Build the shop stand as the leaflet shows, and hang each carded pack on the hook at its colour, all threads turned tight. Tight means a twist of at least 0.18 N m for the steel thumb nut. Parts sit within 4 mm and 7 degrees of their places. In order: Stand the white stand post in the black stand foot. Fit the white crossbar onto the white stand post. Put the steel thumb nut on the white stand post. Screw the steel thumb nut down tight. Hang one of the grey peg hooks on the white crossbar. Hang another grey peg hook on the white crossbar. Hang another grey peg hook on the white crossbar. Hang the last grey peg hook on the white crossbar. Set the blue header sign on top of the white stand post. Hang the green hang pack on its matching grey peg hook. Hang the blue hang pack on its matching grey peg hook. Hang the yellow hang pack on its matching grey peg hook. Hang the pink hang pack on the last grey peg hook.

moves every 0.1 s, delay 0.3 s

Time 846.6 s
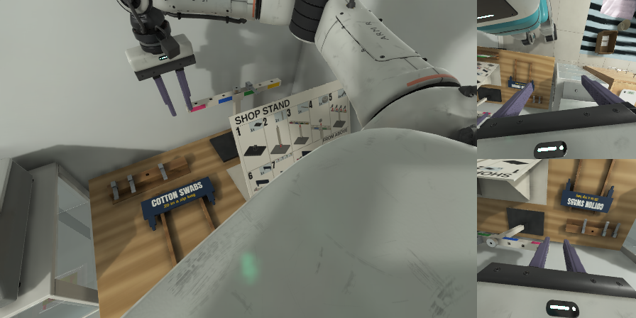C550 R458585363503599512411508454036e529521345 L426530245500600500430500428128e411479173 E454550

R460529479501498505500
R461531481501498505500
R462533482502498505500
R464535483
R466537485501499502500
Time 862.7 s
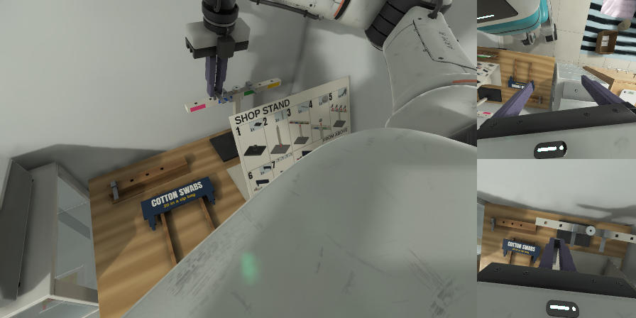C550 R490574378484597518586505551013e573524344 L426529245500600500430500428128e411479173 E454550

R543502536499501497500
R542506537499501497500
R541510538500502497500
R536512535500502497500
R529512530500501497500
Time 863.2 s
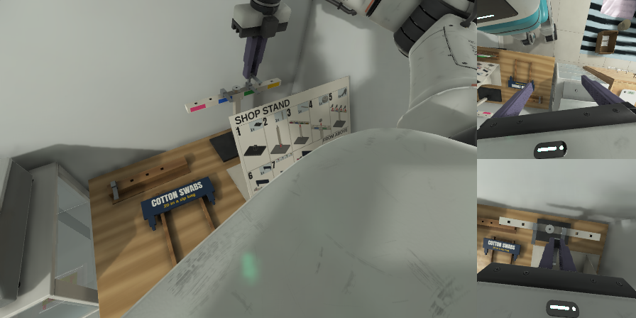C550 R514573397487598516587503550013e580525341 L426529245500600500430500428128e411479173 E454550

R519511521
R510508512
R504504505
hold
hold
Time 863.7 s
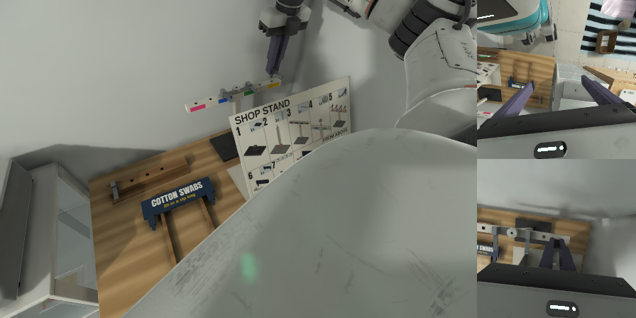C550 R530579412491598515588500548013e578527342 L426529245500600500430500428128e411479173 E454550

R499500500
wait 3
R500500500
hold
R500502500
R499504500
R499506500
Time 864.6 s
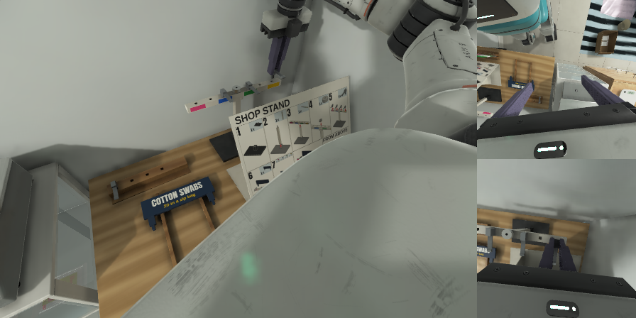C550 R530579413492598516588500548013e578527342 L426529245500600500430500428128e411479173 E454550

R500507500
R500508500
R500508500
hold
hold
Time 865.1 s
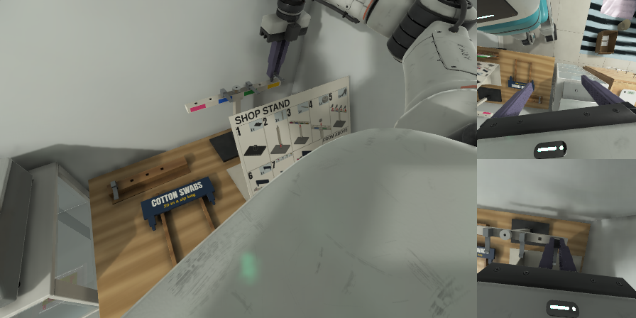C550 R530582413492598516588500548013e578527342 L426529245500600500430500428128e411479173 E454550

hold
R498499499
R498495499
R499492500
R500491500
R501494500
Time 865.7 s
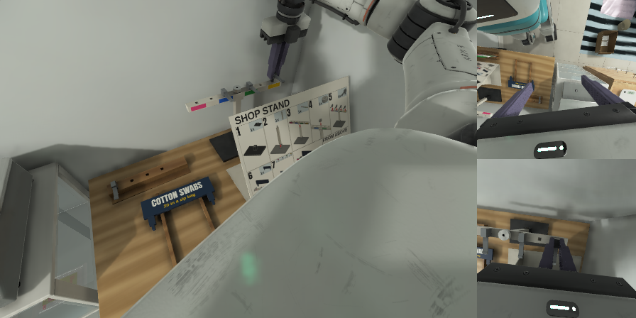C550 R530582413492598516588500548013e578527342 L426530245500600500430500428128e411479173 E454550

hold
hold
R499500500
hold
hold
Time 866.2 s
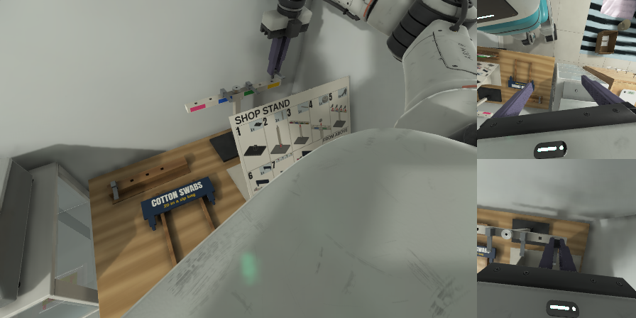C550 R530579413492598516588500548013e578527342 L426529245500600500430500428128e411479173 E454550

hold
R500501500
R500503500
R500505500
R500507500
R500508499
R500507499
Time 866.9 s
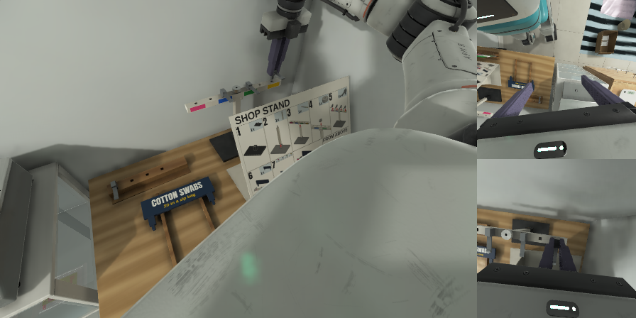C550 R530581413492598516588500548013e578527342 L426529245500600500430500428128e411479173 E454550

R499505500
hold
hold
R498503499499500501500
hold
R498500499
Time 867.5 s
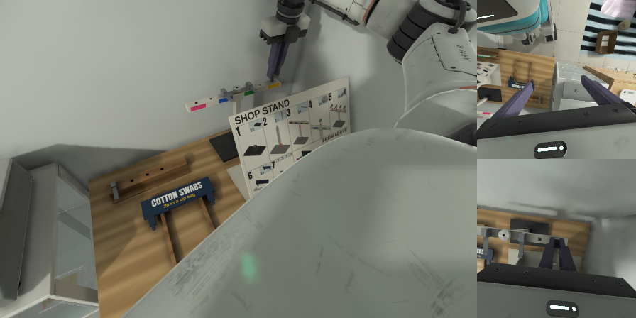C550 R530583414492598516588499548013e578528342 L426530245500600500430500428128e411479173 E454550

R498497499
R498495500
R500494500
R501496500
hold
hold
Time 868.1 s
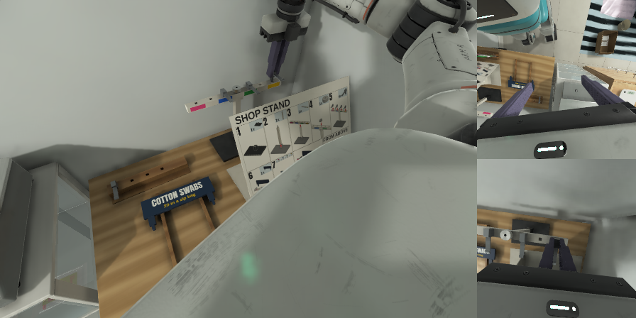C550 R530581413491598515588500548013e578527342 L426529245500600500430500428128e411479173 E454550

hold
R499500500
hold
R500502500
R501504500
R501507500
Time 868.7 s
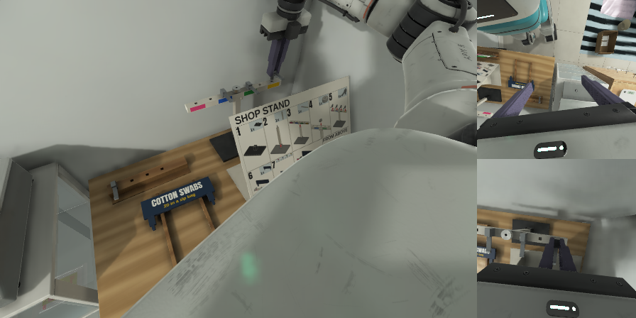C550 R530580413491598516588500548013e578527342 L426529245500600500430500428128e411479173 E454550

R500508500
hold
hold
hold
R499500500
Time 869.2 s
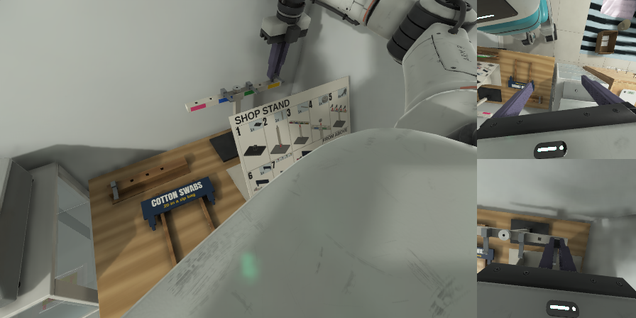C550 R530583414492598516588500547013e578528342 L426529245500600500430500428128e411479173 E454550

R498497500
R499494500
R500493500
hold
R501499500
hold
